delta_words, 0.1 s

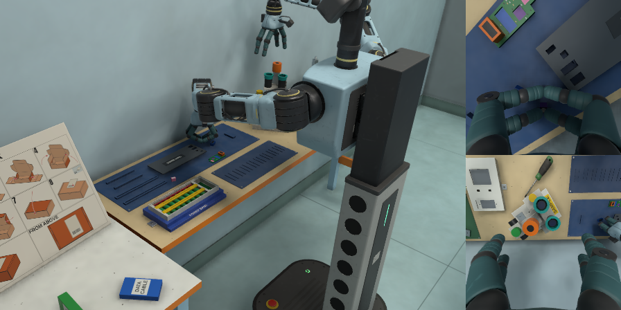R 168 584 1816, 0 100 0, -66 0 -75, 112, tips 19 -66 131, 19 66 131, -19 66 131, -19 -66 131. L -88 893 1595, 1 100 -8, -99 0 -16, 0, tips 18 7 108, 19 -6 108, -19 -8 110, -19 9 110. Base. Camera 901, 2 51 86, 100 -3 0

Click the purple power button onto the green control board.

R right 0 L right 9 up 18 near 30 cw 13 open 1t500499500i500502500m500504498r500496498 B500500500
